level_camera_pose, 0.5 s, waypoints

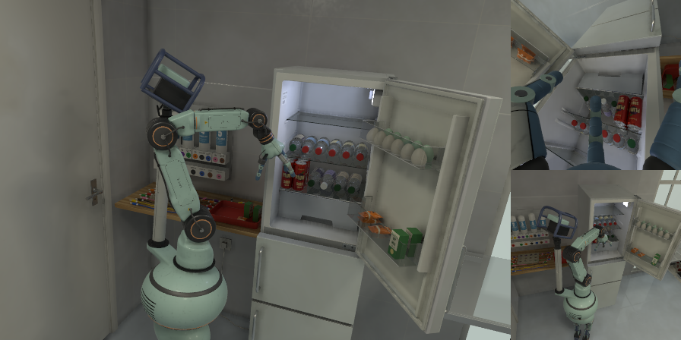R 150 464 1448, 52 83 19, -44 8 89, 106, tips 0 -62 147, 97 56 127, -7 4 147. Base. Camera 925, 2 31 95, 100 -7 0
R537616612552583519456508589106t500500500i500500500m500500500 B500500500

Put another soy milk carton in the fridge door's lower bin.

Rm500500501 B494552519
